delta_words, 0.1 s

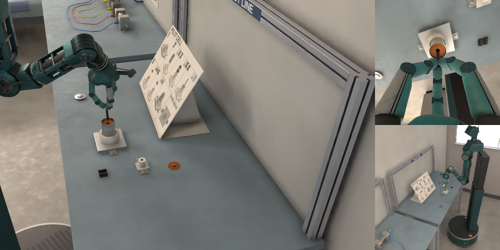R -245 728 1135, 0 100 0, -49 0 -87, 3, tips 0 -8 152, 10 6 152, -9 5 152. Base. Camera 887, 2 58 82, 100 -4 0

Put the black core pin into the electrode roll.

R down 16 close 3t500506496i490494494m510494494 B500500500
